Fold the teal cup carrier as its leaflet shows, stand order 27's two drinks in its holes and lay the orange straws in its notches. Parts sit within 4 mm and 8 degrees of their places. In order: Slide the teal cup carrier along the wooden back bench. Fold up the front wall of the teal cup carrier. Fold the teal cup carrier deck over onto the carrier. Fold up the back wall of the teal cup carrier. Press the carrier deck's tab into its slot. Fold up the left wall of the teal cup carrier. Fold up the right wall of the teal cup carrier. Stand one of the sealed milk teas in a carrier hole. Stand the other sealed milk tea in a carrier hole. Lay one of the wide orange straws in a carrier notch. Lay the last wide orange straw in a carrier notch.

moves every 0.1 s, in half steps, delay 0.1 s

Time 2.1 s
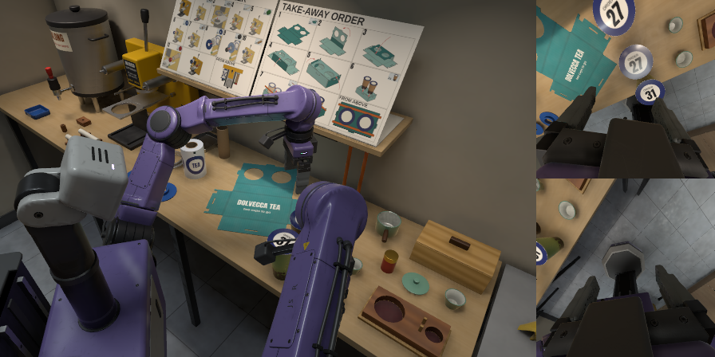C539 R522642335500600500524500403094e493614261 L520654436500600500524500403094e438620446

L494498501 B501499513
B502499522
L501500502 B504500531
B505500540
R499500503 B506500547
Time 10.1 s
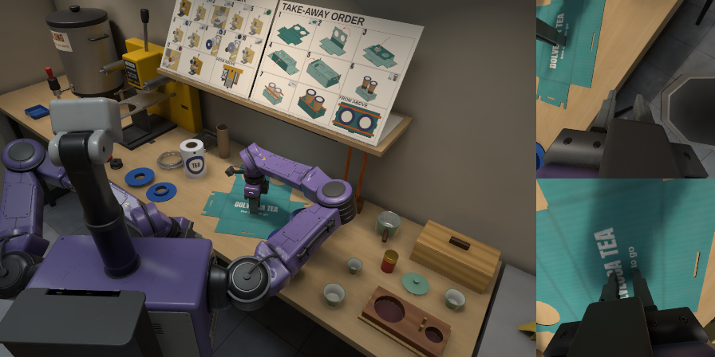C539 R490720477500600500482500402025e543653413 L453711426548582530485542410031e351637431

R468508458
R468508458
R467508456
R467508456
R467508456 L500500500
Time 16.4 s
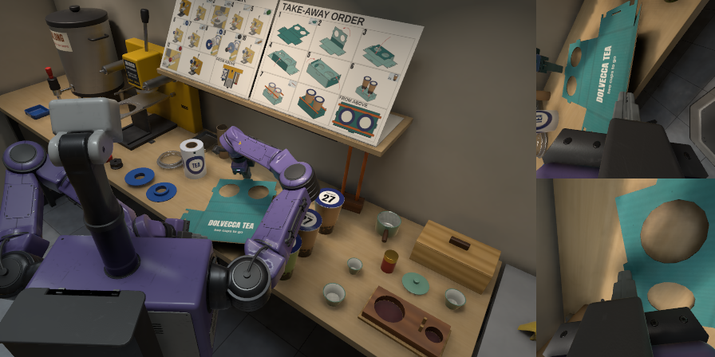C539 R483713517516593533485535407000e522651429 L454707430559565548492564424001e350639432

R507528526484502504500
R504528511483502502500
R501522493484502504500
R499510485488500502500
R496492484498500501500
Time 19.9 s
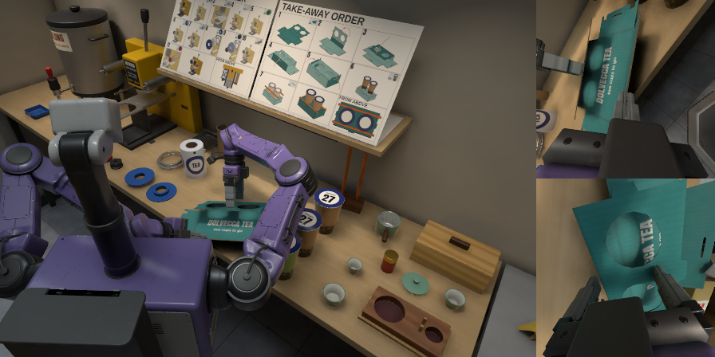C539 R474710474500589455479456413090e519647429 L454706430561563547494563423001e347640432

R499512485 L500500500500500500500
R498502480503500505500 L502504499503500505500
R498498480513498507500 L504510495504500511500
R500506484530498509500 L507516496503500519500
R501514486544498505500 L510516497503498519500
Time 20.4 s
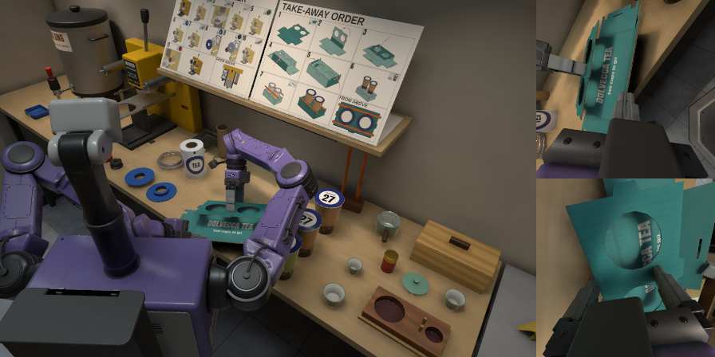C539 R474713471497588453480453414090e520650429 L454707430559565548491564424001e349639432

R499518487555500500500e582508450 L507512501504498516500
R498512488555500497500 L505506502503498510500
R494502485541500496500
R493490483526500497500 L501504506499500503500
R492480477509500500500 L503502510489500504500
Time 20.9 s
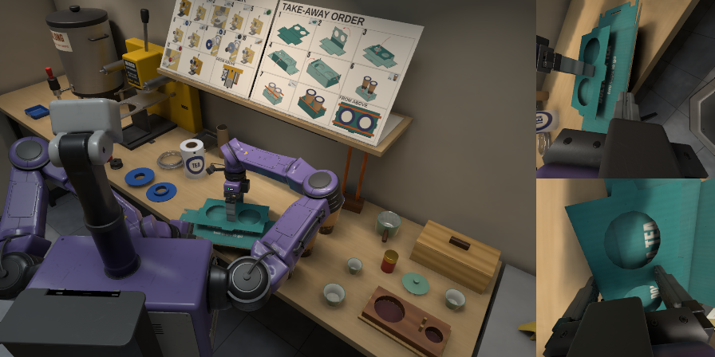C539 R474715469498599487481487403091e535650420 L455708429553570549486564424001e356635432

R492474473498500501500 L504498516476500506500
R492472468492500502500 L505492522464500509500e471506498
R493476467489500501500 L505492527457500510500e472512499
R494482469 L505492527457500510500e479516503
R495490473494500501500 L505494522461500508500
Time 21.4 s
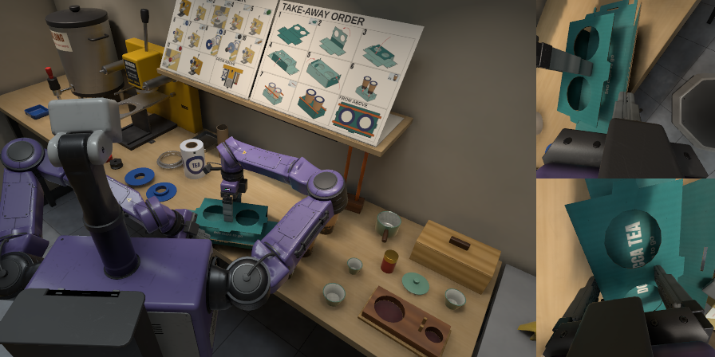C539 R473710463497599487481486403090e538648417 L456707432549581533483546413001e351636431

R497494481 L504498516473500505500
L503500510
L502502504496500500500
hold
hold
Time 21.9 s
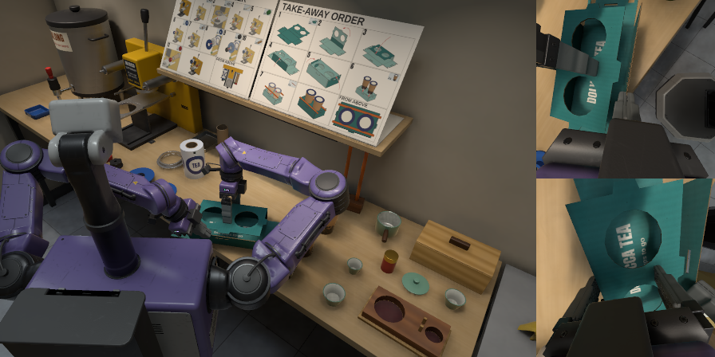C539 R472709460497599485481485403090e539648416 L456706434547586520482531407001e350638432

R498500501500498500500 L503500510483500502500
R496502502502496499500 L503496519469500506500
L505496525463500507500
R497502504503498501500 L505500525469500506500
R498500501503500501500 L502502517479500503500
L504502511485500501500
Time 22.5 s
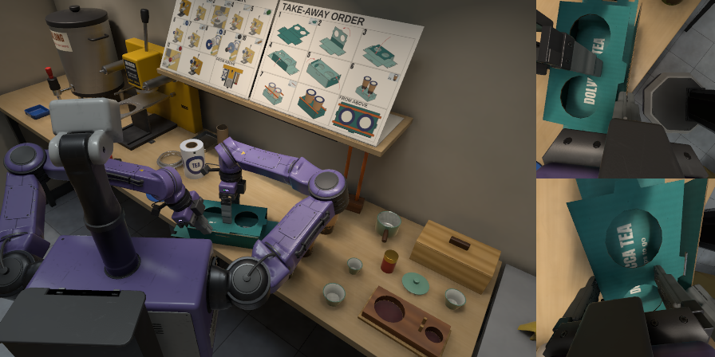C539 R472709461498599486482486403090e539647416 L457705438544590502482511402001e350642434

R499502498502500499500 L502502508489500501500
R500502500502500499500
L503504505496500500500
R499502498503500501500 L502504504497500499500
R499502498503500501500
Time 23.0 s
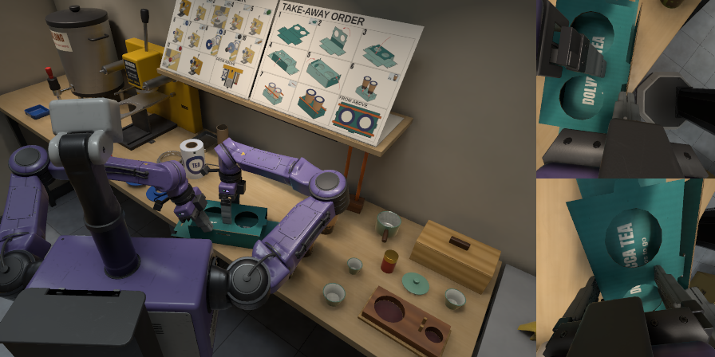C539 R472709461498599488482488402090e539647416 L457705439542590496482505402001e351644434

R498502496
R499500494 L501504502502500499500
R498500492
R498500492 L500504500504500498500
R499500494497500499500
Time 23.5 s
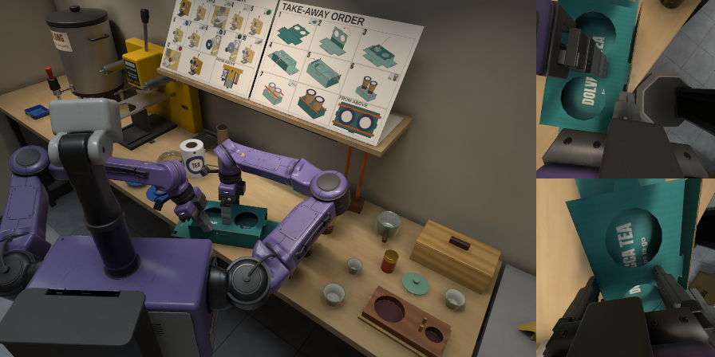C539 R472709460498599489482489402090e539647415 L457705439543590496482504402001e351644434

R499500494 L500502500500500500500
R499500494
R499500494498500501500
L501502502
hold
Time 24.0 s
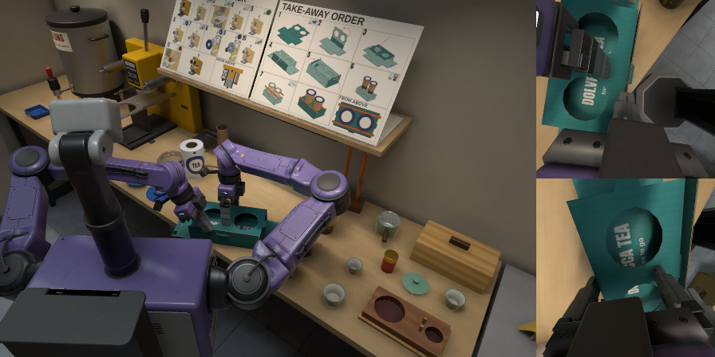C539 R471709459498599489482489402090e539647415 L457705439543590496482504402001e350644434

hold
R499498498 L501502502498500501500
R500484504 L500500500494500501500e500512504
R502466508 L498498501489500501500
R500450509 L491498509
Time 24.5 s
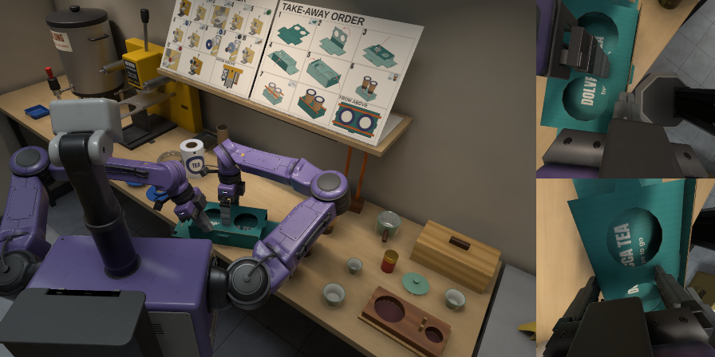C539 R471708459498599488482488402089e539647415 L457705439543590494481502402001e350644435

R503444505500498500494 L484498516494500501500
R513444502500490496500 L477500524
R525444500500478491483 L477500524
R546440500500464484500 L483502519
R563436502501452481483 L490500508500498500517
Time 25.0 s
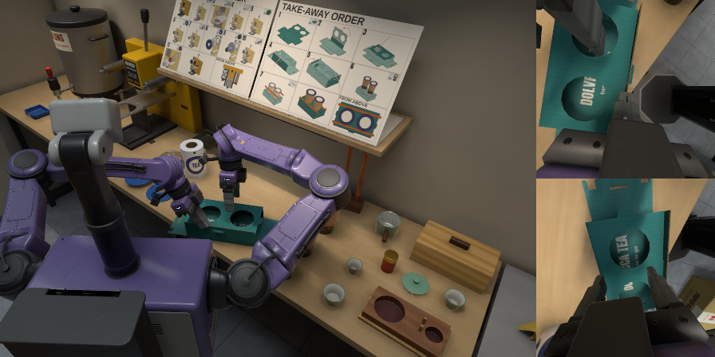C539 R475695460503599488492489401069e538640413 L453704443542590491481498402001e347647435

R581438506500442479500
R591450507497434481483 L501498497
R596470509494430485500 L502488499
R599490510493430488483 L503476501
R598512508492430493500 L501464502
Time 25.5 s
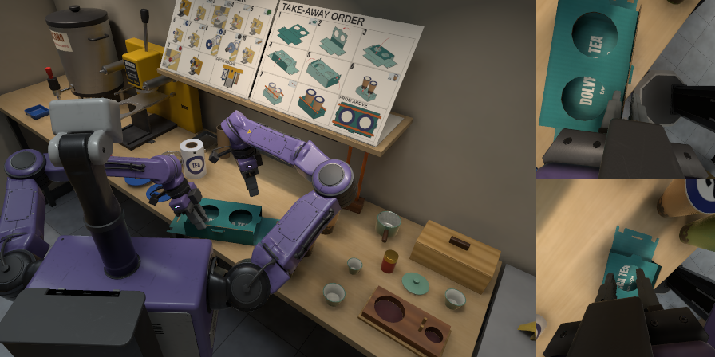C539 R492685462519598492532486406021e539632406 L453703443542590491482499402018e347647434

R594532505492428498489 L498462501
R585552501491428505500 L494458506501490502500e497478490
R574568498491430509495 L485456515501478506495e494468485
R560580492493432515500 L472450529501462511500e491452475
R547590486493434520500 L461446542503450514497e489440467
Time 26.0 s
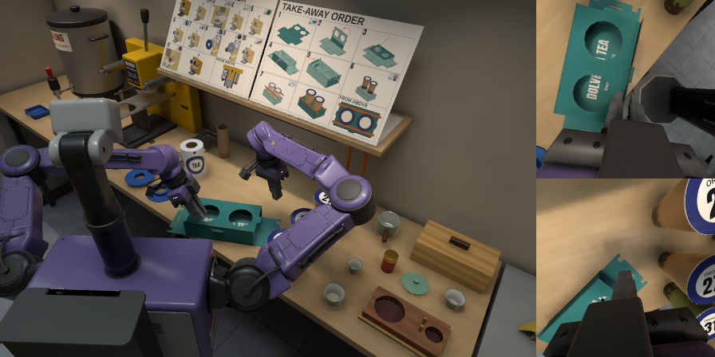C539 R511694462520598497575483436000e548637397 L451695445541591495490499401013e346642432

R531594478495436523500 L447450554501440515500e487440464
R517594473497442524500 L440460560499434514500e487446464
R504580475501452522500 L433480564494432515500e487456468
R497562479501466518500 L432496567492430514496e493466474
R496534489501480511500 L434516566492432514500e499476482
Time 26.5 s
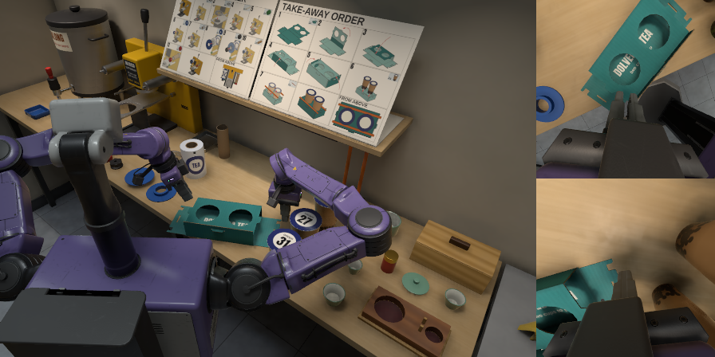C539 R516714458503600500597497475000e558651388 L439686457530595510535499406002e343630425

R497516495 L436530562489432513495e506484490
L439546556487432514500e512490498
L446558550484432513500e521494505
L453574544483432514500e530500513
L463584536483434514500e537508518
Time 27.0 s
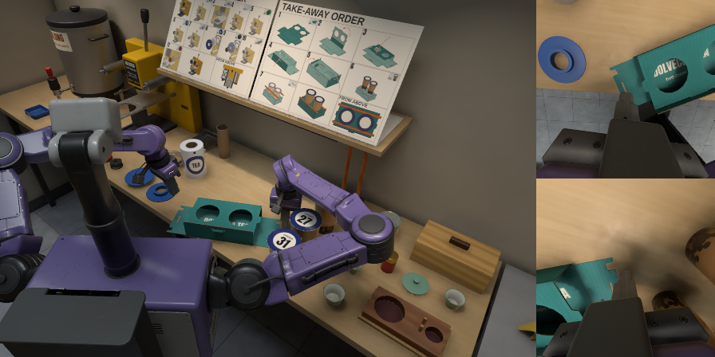C539 R515717457500600500598500481000e559654385 L426695469514598512577496436000e345627423

L471590527483438514500e543514524
L478590519483444514500
L486578512483454511500
L491564505487464509500
L496538502493478504500
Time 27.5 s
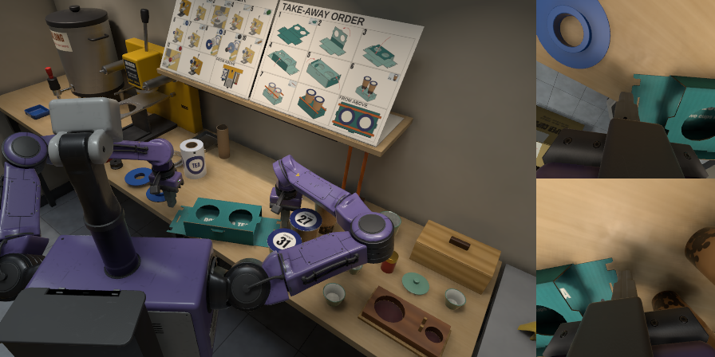C539 R516717457500600500598500481000e559654386 L420714474501600501597499477000e355630429

hold
hold
hold
hold
R499510498 L501510497
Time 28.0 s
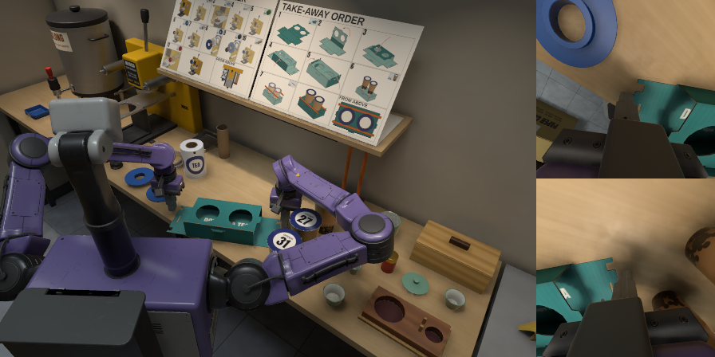C539 R515717457500600500598500481000e559654386 L420717474500600499598500482000e356631430

R496520497 L499518494
R494524497 L499524494
R493520499 L502520495
R491512500 L507514496
R489506501 L510506497
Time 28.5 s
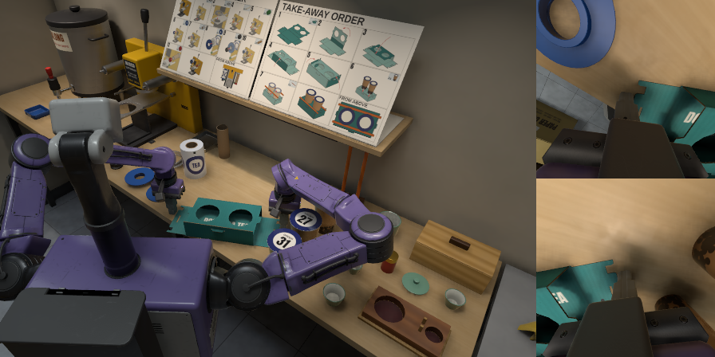C539 R514721456500600500598500481000e559654386 L421721473500600500598499482000e357632430

L508502498
R494500501 L506500499
R496492502 L503492501e498502501
R496482502 L504482500e496498497
R494468501 L507470501e497494495
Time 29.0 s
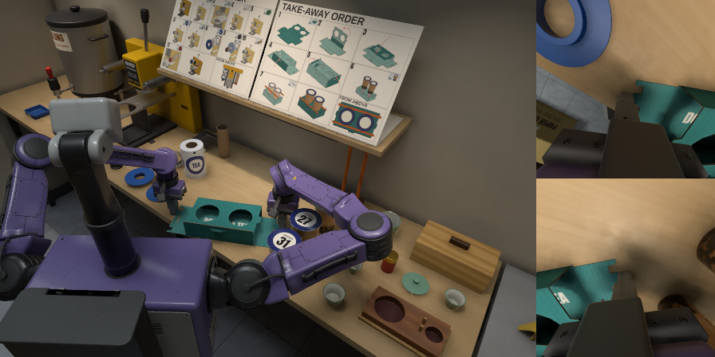C539 R513720457500600500598500481000e559654387 L421720473500600500598500482000e358632430

R489460501 L512460498e502488492
R483456502 L516458496e505486493
R484462504 L516462496
R500486500 L502486499
R519516497 L483516502
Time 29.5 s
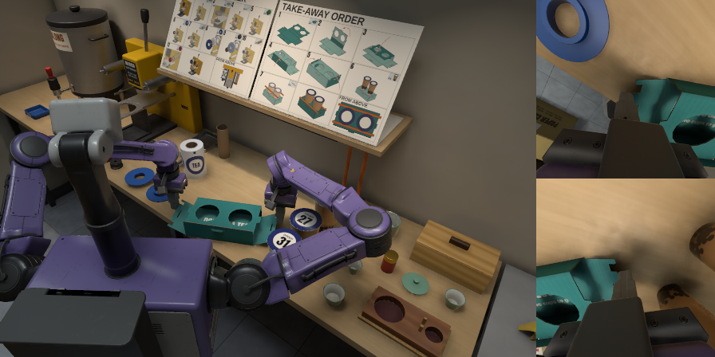C539 R511712457501600500598499481000e558651388 L423712473500600500598500482000e358630429

R525540495 L477540504
R514548497 L483548502
R498528501 L500528500
R483502502 L515500499
R473470505 L529470495e517492498
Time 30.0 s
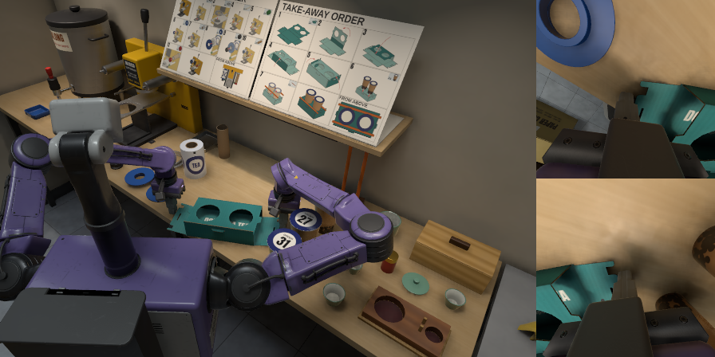C539 R514719457500600500598500481000e559654386 L421719473500600499598500482000e357632430

R464456506 L535456492e520488496
R454452507 L547452490e527486495
R444460510 L557460487e537488496
R438476511499500503500 L564476488e543494499
R438492511 L564492488e542502502
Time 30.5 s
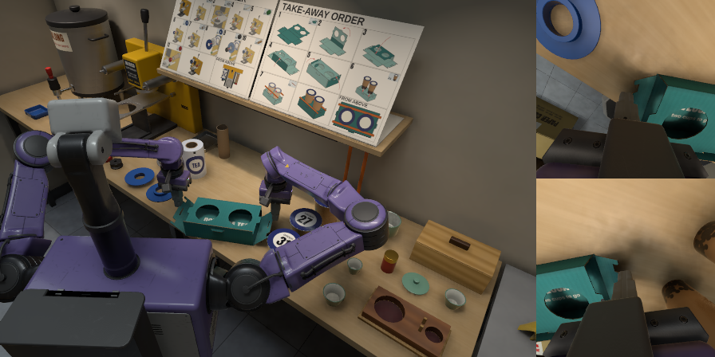C539 R506709458501600500598499481000e556648390 L428709472500600500598500481000e361629429

R452496513 L549496494e536502503
R464496506 L538496491e526502502
R479498503 L521498493
hold
hold
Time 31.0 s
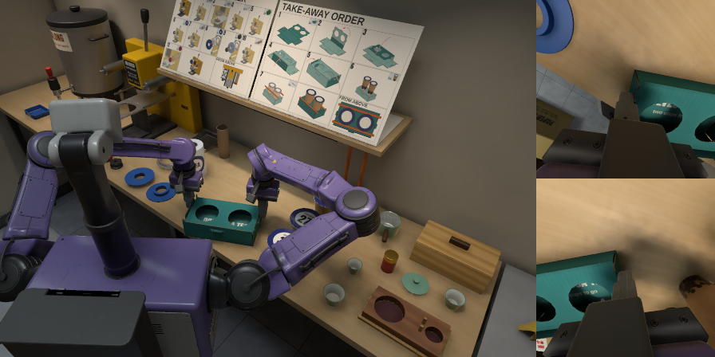C539 R497709459500600500598500481000e552645397 L437709470500600500598500481000e369629429

hold
hold
R508480498 L492480502
R516458496500502500510 L481460503
R521426497504508498507 L460438506
R520410498507516492512 L440434503e447474479
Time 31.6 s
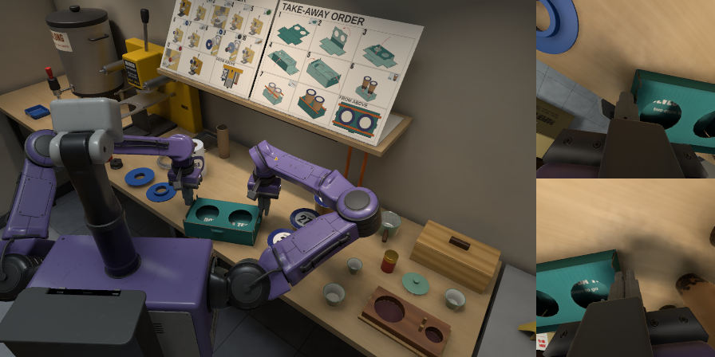C539 R499705459500600500598500481010e553644395 L436705471500600500598500481000e368628428

R520406507515530485500 L413450504e424480478
R520414516520544478522e486466496 L390474503e408490478
R523428522521554472500 L375494505e400498475
R523438522521560468514 L370502505e400504471
R523452522520560466500 L370502505e404508466
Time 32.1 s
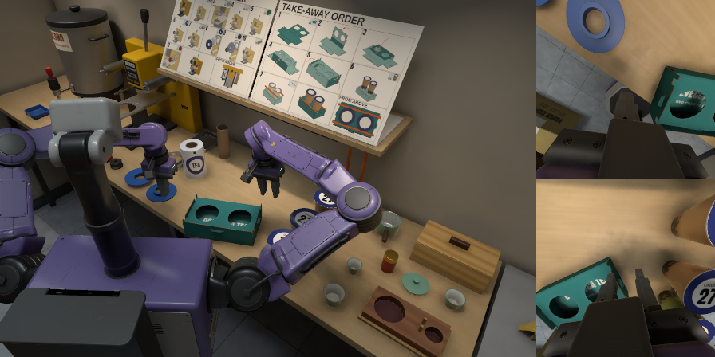C539 R504687462515598510588491454044e551638393 L415697471501600500598499482000e351624423

R523464522521560463514 L375502505e409512463
R523476522518560463500 L390502503e422514465
R524486519518560463514 L411502503e441514471
R527496517516560462500 L445500500e465508483
R530506513515558460513 L473500501
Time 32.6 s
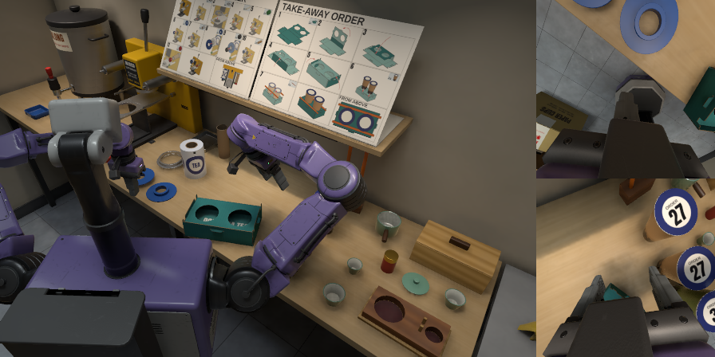C539 R509680466545589510554481418074e541627398 L391698472501600500598499481000e332626416

R534512509514558458500
R537518505513556457507
R540522503512556455500
R545524498512554455500
R551528493511554453500
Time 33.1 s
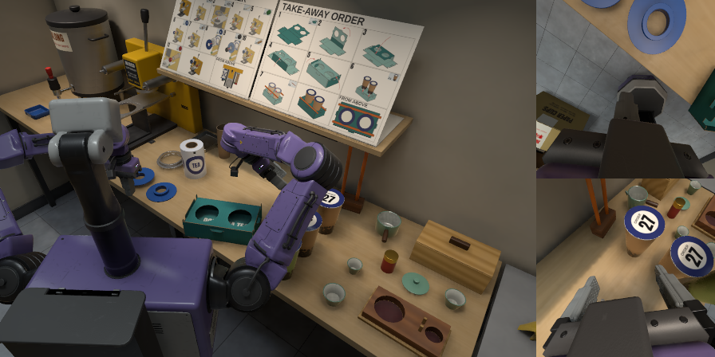C539 R517683468572569492508480402094e528622407 L389698472500600500598500482000e330627415

R557530487511552453500
R564530483510550451500
R565528481509544454500
R558522482507536459500
R548518483508528468500e472516524
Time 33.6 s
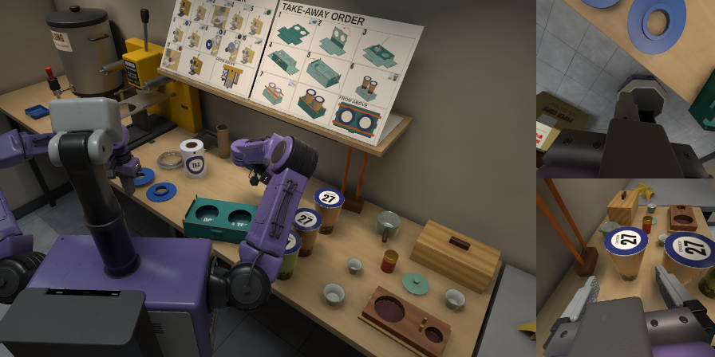C539 R530690465584543466466493406094e516624417 L389698472500600500598500482000e330627415

R528510489506516481500
R512504493502508492500
hold
hold
hold
R518508492
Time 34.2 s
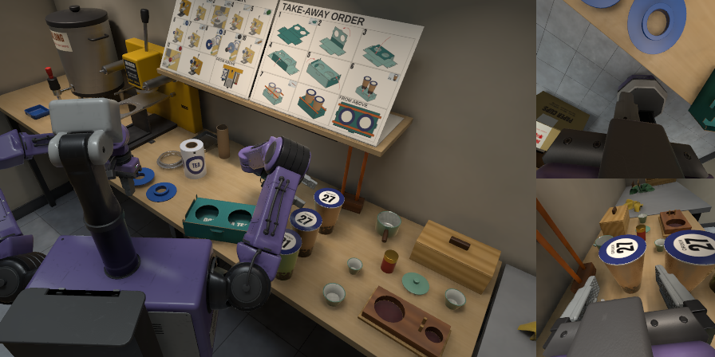C539 R535691463584534459456500410094e512626420 L389698472500600500598500482000e330627414

R538516482
R559524470
R566528466
R566528466500498500500
R559524470
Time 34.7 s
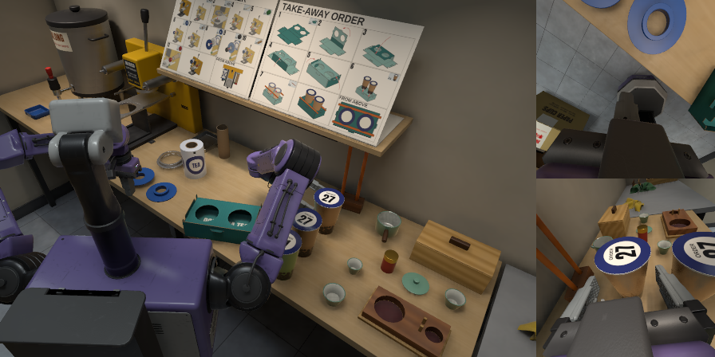C539 R543695459584534459456500410094e519627418 L389698472500600500598500482000e330627414

R548518476 L500500500
R538514482
R521510488
hold
R502500499
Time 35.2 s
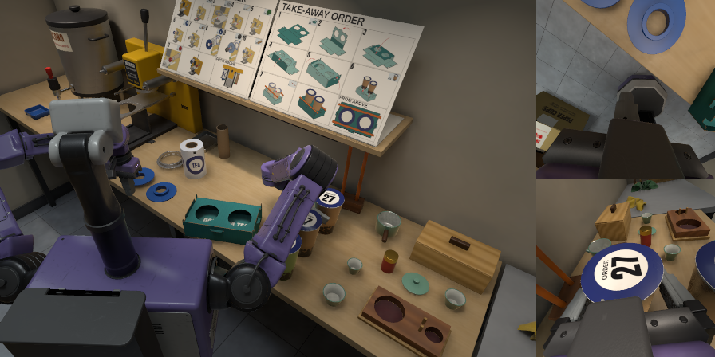C539 R553699454585534459457500410094e527628414 L389698472500600500598500482000e330627415

R500498500500500500493
hold
R500500500500500500493
hold
R500498500
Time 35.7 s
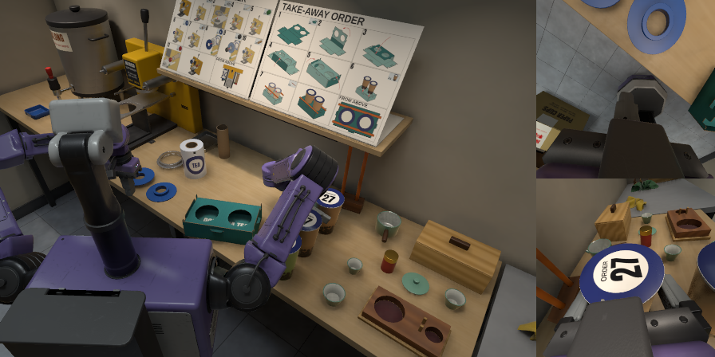C539 R553699454585534459457500410087e527628414 L389698472500600500598500482000e330627415

R500486500
R500470500
R500446500
R497428499
R497414499
R497414499
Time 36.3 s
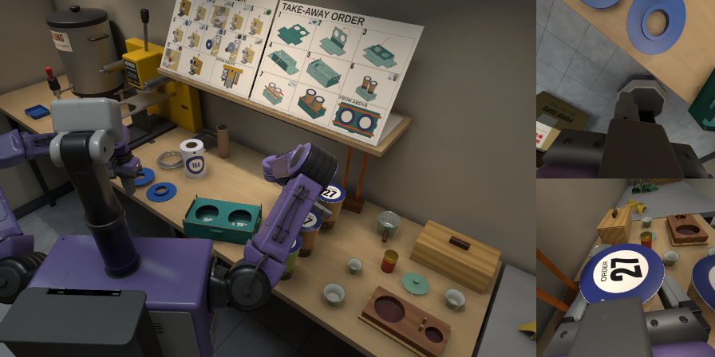C539 R553692454585535459457500410087e526624411 L390698472500600499598500482000e330627415

R498424501
R498440501e488476482
R498462501
hold
hold
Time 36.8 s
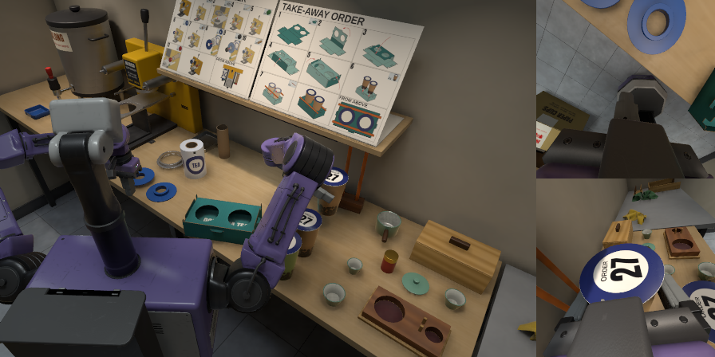C539 R553677454585535459457500410087e523617405 L389698472500600500598500482000e330627415

hold
R478494510499492498500
R452490521500482500500
R421484534500468500500
R400480541500460500500
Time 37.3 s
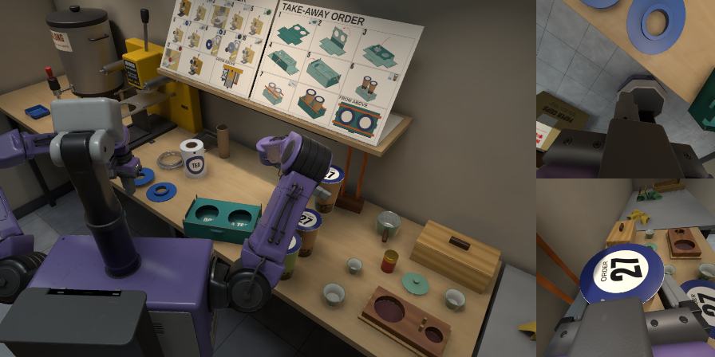C539 R549676457587534465462500407087e521616406 L390698472500600499598500482000e330627415

R386476542500454500500
R381474540500452500500
R378474535500452500500
R376474532500452500500
R375474525500450500500
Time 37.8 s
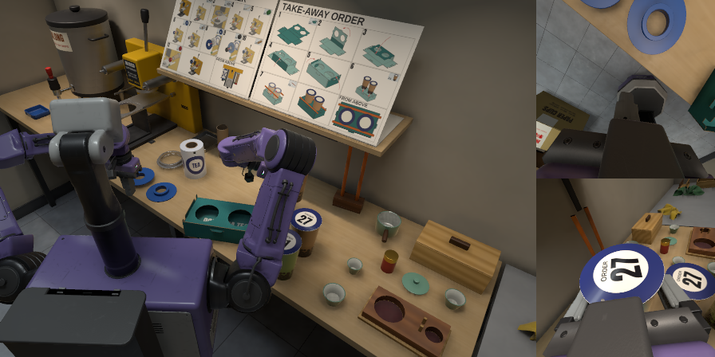C539 R524672465594534496496500400087e512612405 L389698472500600499598500482000e330627415

R372476520500450500500e472486495
R372480513500450500500e475490496
R371484507500450500500e474492498
R371490502500450500500e470492498
R368494497500450500500e469494501
